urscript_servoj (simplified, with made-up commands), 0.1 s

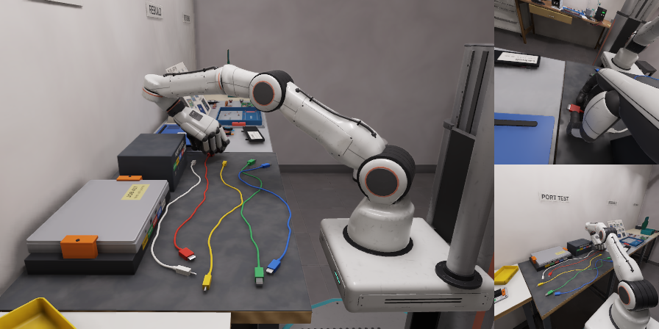R joints 31 55 44 -88 152 108, 520 -426 11, -11 -30 -95, -94 34 0, 12, tips 24 42 154, 25 91 157, 9 62 105, -14 57 94, -30 55 85. Torso joints 314. Base. Camera 411 783 417, -2 -94 -35, -100 2 0
servoj([0.5437, 0.9521, 0.7734, -1.5330, 2.6579, 1.8798])
rq_move(232)
set_thumb([0.024, 0.042, 0.154])
set_index([0.025, 0.091, 0.157])
set_middle([0.009, 0.062, 0.105])
set_ring([-0.014, 0.057, 0.094])
set_little([-0.030, 0.055, 0.085])
set_torso([0.314])
set_base([0.000, 0.000, 0.0000])

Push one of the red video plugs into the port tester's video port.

servoj([0.5460, 0.9608, 0.7702, -1.5241, 2.6527, 1.8882])
set_thumb([0.024, 0.043, 0.154])
set_index([0.024, 0.090, 0.157])
set_middle([0.008, 0.062, 0.105])
set_ring([-0.014, 0.058, 0.094])
set_little([-0.030, 0.056, 0.084])
